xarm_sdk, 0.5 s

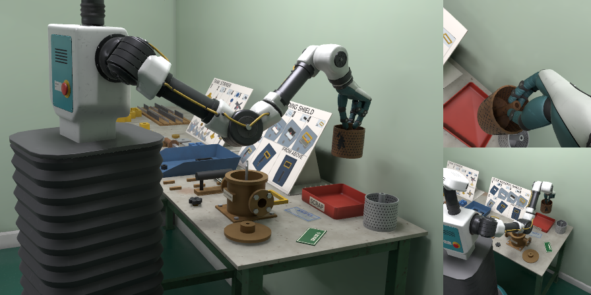R 608 -406 266, 0 0 -100, 100 -9 0, 8, tips 16 35 124, 25 57 126, 6 59 125, -10 43 56, -22 42 51. Base. Camera -647 -1402 577, 60 76 -24, 79 -61 2
arm.set_servo_cartesian([607.6, -406.1, 265.7, -179.9, -0.1, 85.1])
arm.set_gripper_position(71)
arm.move_thumb(16.1, 34.7, 124.2)
arm.move_index(24.7, 56.9, 125.7)
arm.move_middle(6.1, 58.6, 124.5)
arm.move_ring(-10.0, 43.2, 55.6)
arm.move_little(-21.7, 41.9, 51.0)
base.move(0.0, 0.0, 0.0)

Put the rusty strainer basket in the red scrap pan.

arm.set_servo_cartesian([604.4, -379.2, 182.2, -180.2, 0.1, 88.2])
arm.set_gripper_position(0)
arm.move_thumb(18.1, 49.7, 118.2)
arm.move_index(22.1, 47.0, 121.9)
arm.move_middle(5.5, 52.0, 122.0)
arm.move_ring(-10.1, 43.5, 55.4)
arm.move_little(-21.3, 41.9, 51.0)
